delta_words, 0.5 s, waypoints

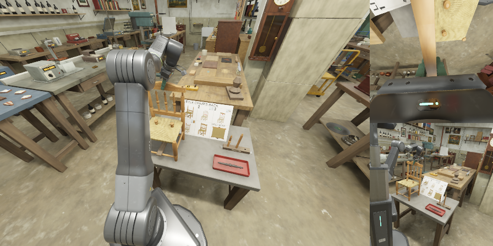R -133 349 723, -38 92 10, -24 0 -97, 22. Base. Head -43 42. Camera 816, 0 67 74, 100 0 0

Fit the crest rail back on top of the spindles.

R down 30 tipaway 0 close 22 B500500501
